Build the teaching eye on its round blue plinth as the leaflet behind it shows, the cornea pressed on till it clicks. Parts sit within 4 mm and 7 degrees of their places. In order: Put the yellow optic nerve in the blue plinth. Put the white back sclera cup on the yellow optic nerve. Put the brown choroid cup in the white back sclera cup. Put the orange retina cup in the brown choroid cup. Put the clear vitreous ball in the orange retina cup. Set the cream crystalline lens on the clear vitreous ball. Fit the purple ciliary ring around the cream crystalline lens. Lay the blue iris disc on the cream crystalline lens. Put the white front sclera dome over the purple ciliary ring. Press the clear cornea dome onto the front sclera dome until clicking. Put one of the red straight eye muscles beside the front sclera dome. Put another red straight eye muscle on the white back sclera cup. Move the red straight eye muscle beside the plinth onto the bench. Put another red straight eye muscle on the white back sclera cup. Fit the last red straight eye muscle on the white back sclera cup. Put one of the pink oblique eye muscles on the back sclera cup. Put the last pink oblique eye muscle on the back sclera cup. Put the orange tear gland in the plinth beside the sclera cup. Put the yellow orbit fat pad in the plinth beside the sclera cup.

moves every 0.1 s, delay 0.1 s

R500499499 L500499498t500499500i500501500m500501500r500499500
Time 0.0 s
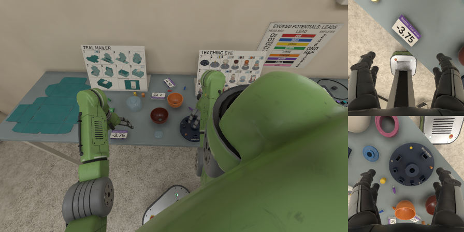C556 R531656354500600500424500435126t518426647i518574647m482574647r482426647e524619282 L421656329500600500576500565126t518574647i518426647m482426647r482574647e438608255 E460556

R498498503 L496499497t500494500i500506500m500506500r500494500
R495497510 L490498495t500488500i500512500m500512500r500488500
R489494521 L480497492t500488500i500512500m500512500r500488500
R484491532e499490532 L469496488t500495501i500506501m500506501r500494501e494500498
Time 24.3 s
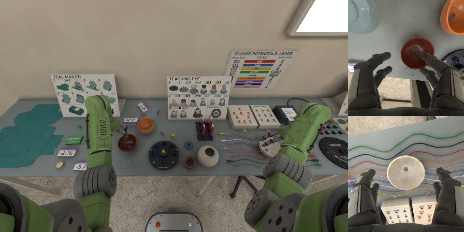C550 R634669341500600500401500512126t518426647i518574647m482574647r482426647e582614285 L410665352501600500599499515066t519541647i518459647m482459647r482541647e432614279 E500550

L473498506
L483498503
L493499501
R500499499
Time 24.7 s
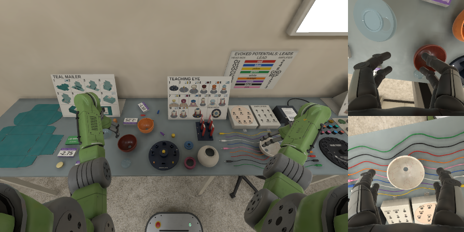C550 R635668341500600500401500512126t518426647i518574647m482574647r482426647e582614285 L402665354501600500599499515066t519541647i518459647m482459647r482541647e429613282 E500550

L500500499
hold
R499501500
R500505504
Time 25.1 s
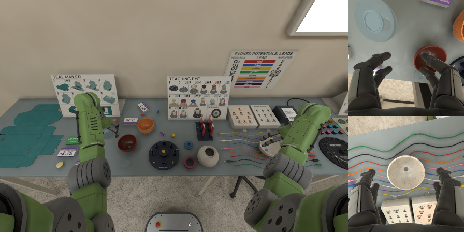C550 R635669342500600500401500512126t518426647i518574647m482574647r482426647e582614285 L402665354500600500599500515066t519541647i518459647m482459647r482541647e429613282 E500550

R500512507500500499500
R501521507
R501526506t500504500i500496500m500496500r500504500
R501524503t500505500i500495500m500495500r500505500
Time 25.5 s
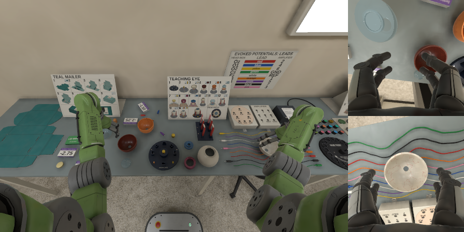C550 R635676345500600499401500512126t518426647i518574647m482574647r482426647e583615287 L402665354500600500599500515066t519541647i518459647m482459647r482541647e429613282 E500550

R500518500
R499510498t500501500i500499500m500499500r500501500
R499503498t500504501i500493502m500493502r500507502
Rt500501500i500499500m500499500r500501500
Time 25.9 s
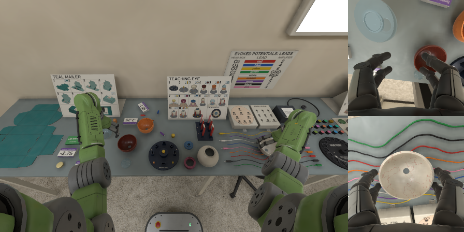C550 R635683345500600500401500512121t518431647i518568647m482568647r482432647e583617288 L402665354500600500599500515066t519541647i518459647m482459647r482541647e429613282 E500550

R499499499t500502501i500496501m500496501r500504501
Rt500498500i500503499m500503499r500497499
Rt500503499i500498499m500498499r500502499
hold
Rt500505499i500497499m500497499r500503499
